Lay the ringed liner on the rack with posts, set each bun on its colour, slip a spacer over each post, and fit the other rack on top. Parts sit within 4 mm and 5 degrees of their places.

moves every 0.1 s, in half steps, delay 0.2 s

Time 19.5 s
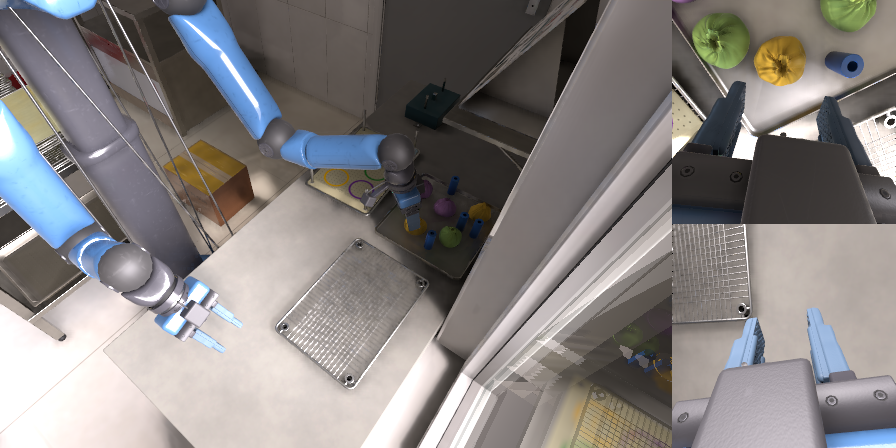C552 R451678322552583483447516416042e366671373 L547692409525597507527500404068e466658442

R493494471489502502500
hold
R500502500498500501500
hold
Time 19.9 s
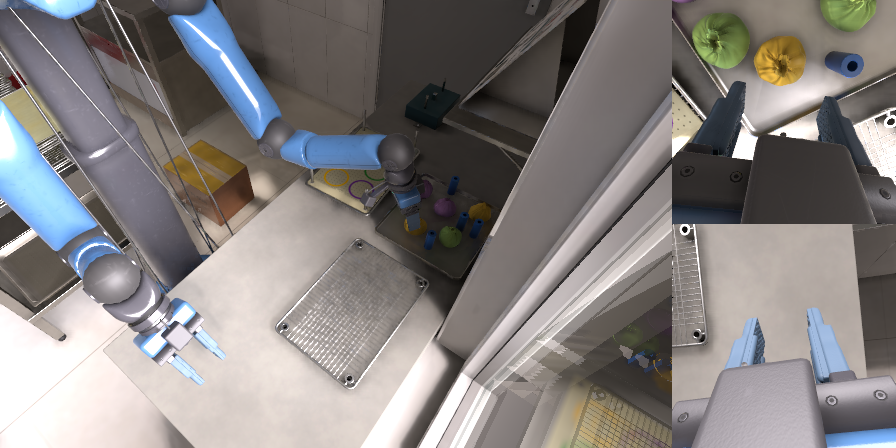C552 R447676309548582469443502418042e368671371 L547692408525597507527500404068e466658442

L502500503
L517500511501504494500
L535498520501510487500
L551498531501518483500
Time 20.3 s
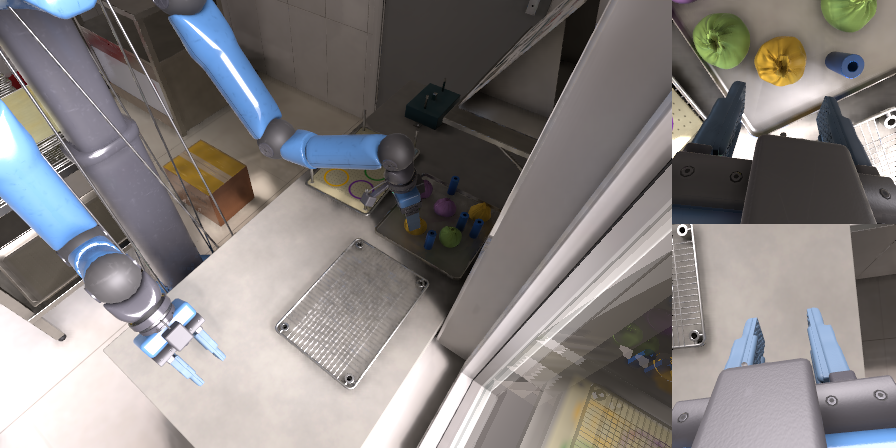C552 R447676309548582468443501418042e368671372 L547692409525597507527500404068e466658442

L565498541503522479500
L570496545503522476500
L572496544502524474500
L569496543502524477500
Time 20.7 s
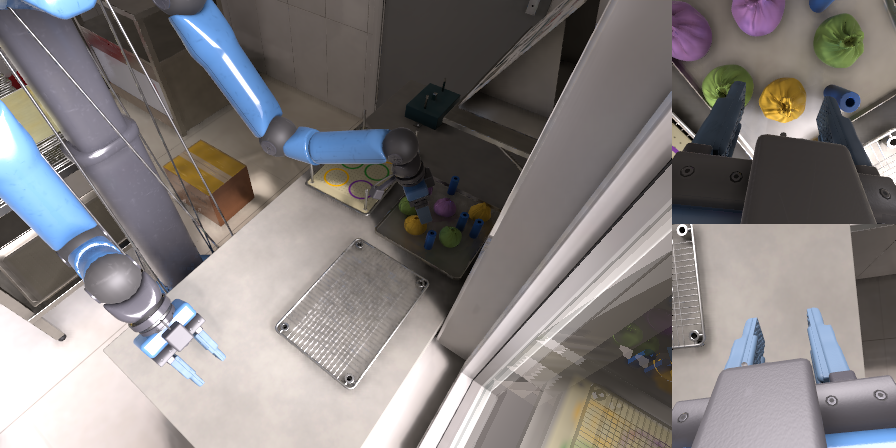C552 R447676309548582468443501418042e368671371 L558692415537593504515499401068e466658445

L564496539502520477500
L550494529502516482500
L532498520501512487500
L515498509
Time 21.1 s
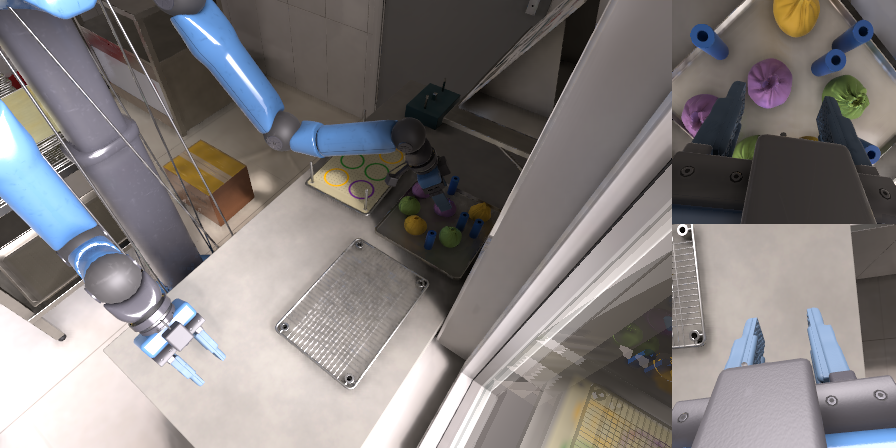C552 R447676309548582468443501418042e368671372 L573691424553585498498499400068e468658450

hold
hold
hold
L499522498
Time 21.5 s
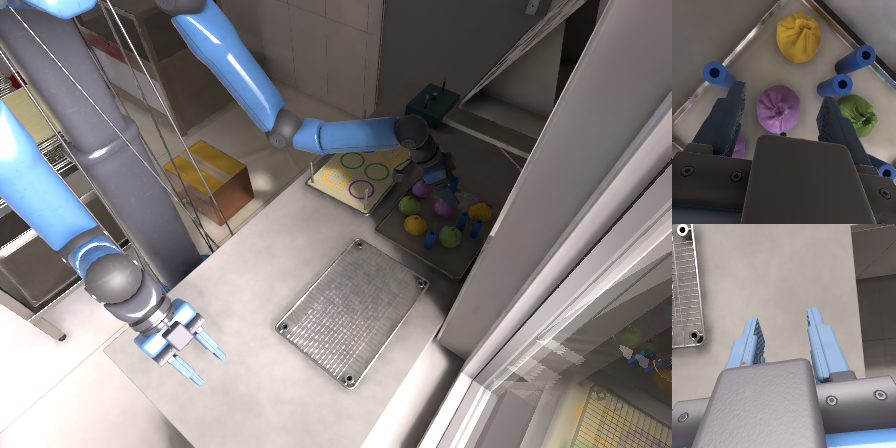C552 R447676309548582468443501418042e368671371 L578691427557582496492500400068e469658451

L500544500500500500497
L500556500
L500556500
L498546501
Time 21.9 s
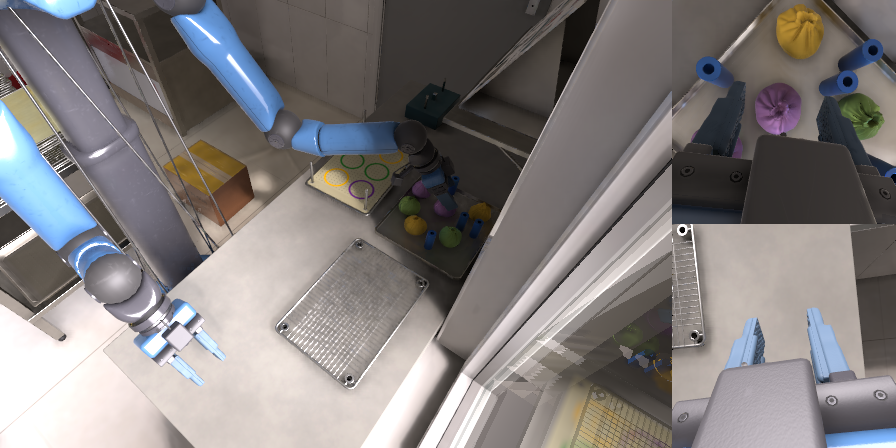C552 R447676309548582468443501418042e368671371 L578695427557582496492500400068e468659452

L498530501500500500497
L498514501
L500504500500500500497
hold
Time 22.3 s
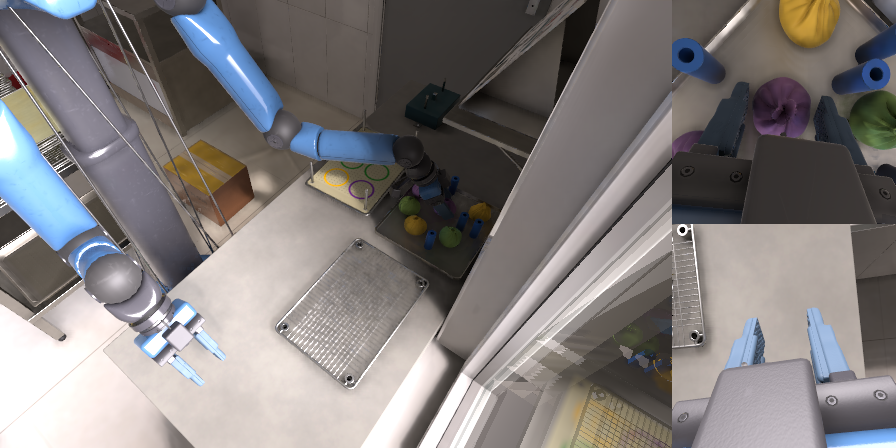C552 R447676309548582468443501418042e368671372 L578705427557582496493500400062e467659452

L500500500500500500497
hold
L500500500500500500497
hold
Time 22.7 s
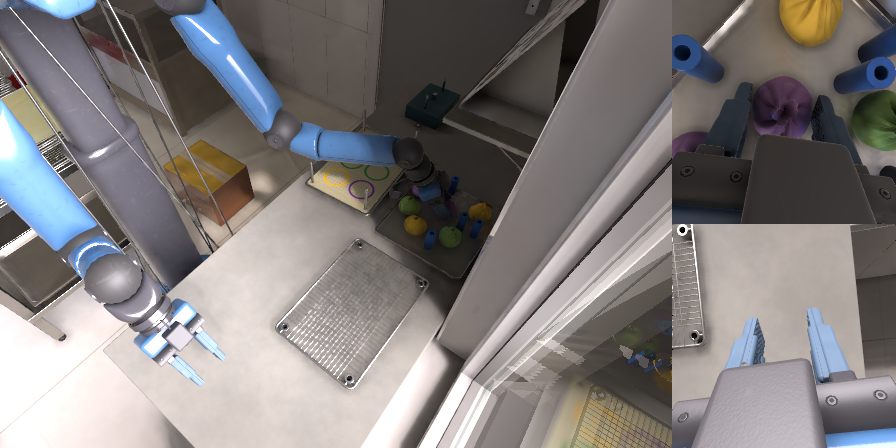C552 R447676309548582468443501418042e368671371 L578706427557582496493500400057e467659452

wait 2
L500500500500500500497
L500500500500500500496
L499498498500500500508
hold
L500500500500500500508
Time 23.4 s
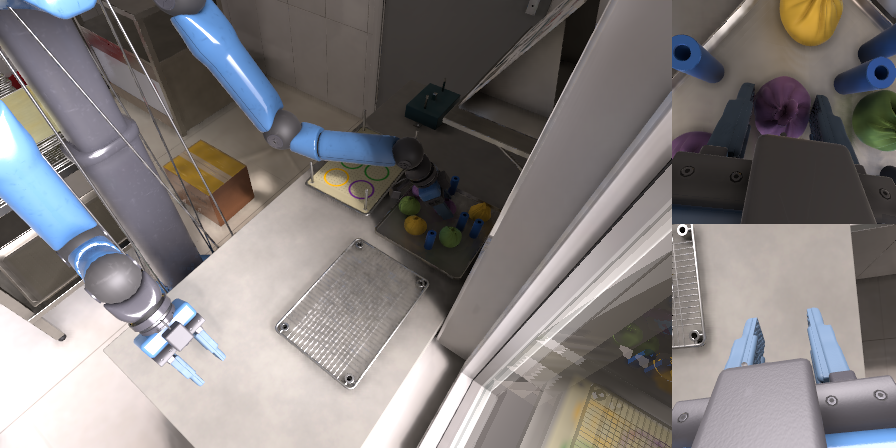C552 R447676309548582468443501418042e368671372 L578706427557582496493500400053e467659452

hold
hold
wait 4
L498472504
L492444510500500500508
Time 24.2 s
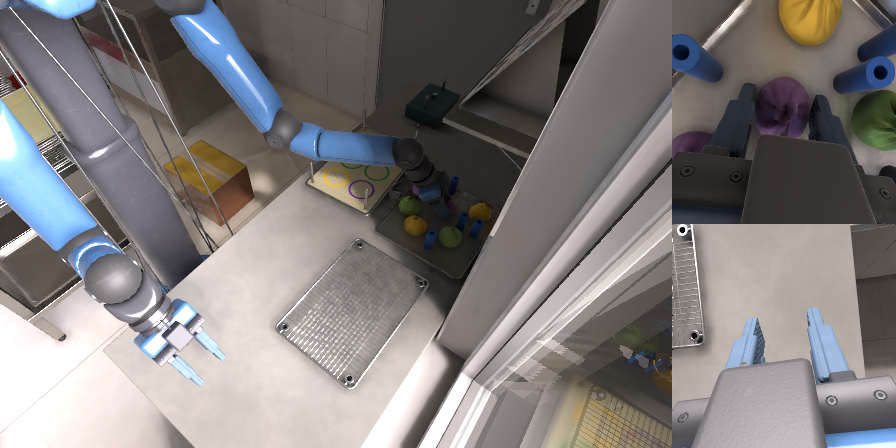C552 R447676309548582468443501418042e368671371 L578706427557582496493500400051e467659452

L477426527
L461422547
R498498501 L449434565
L440454580
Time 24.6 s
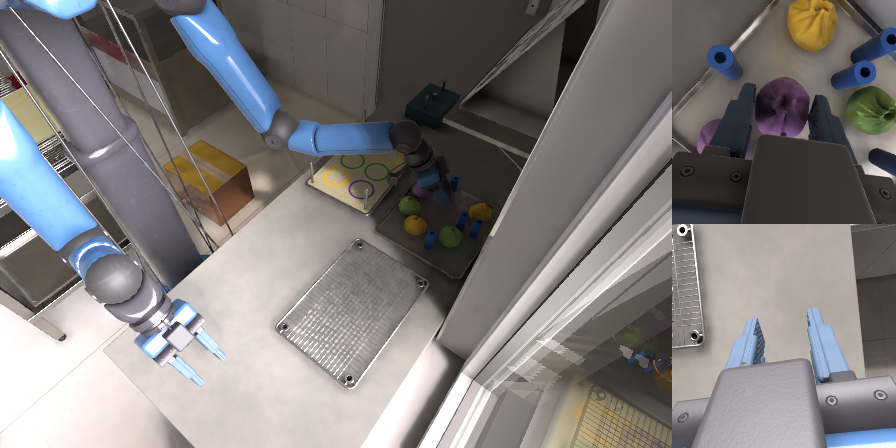C552 R447676309548582468443501418042e368671372 L574694431557582496492500400051e466660453

L435474586
L433488587500500500508
L431496588
L430498589
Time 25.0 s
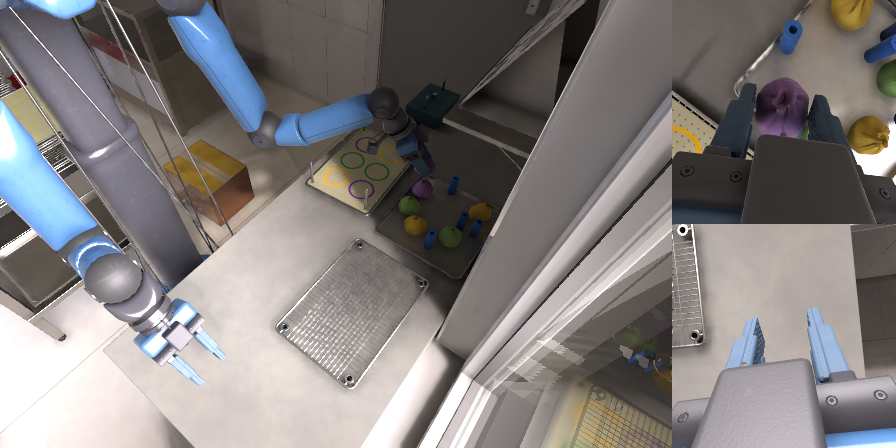C552 R447676309548582468443501418042e368671371 L561685448557582496492500400050e455666460

L431500588
L431502588
L432508590500500500508
L433512587
